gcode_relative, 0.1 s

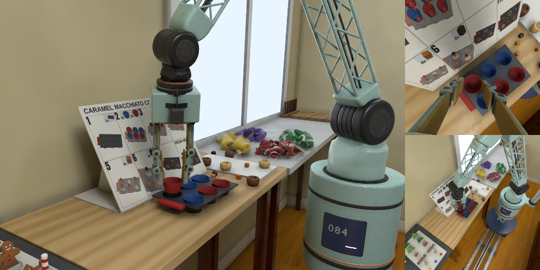R 481 -403 86, -13 -12 -98, -68 73 1, 53. Base. Camera 1216 133 397, -84 -50 -21, -52 85 2

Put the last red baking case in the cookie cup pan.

G91 G1 X0.4 Y0.1 Z-8.3 A0.0 B0.0 C0.0 S48.6
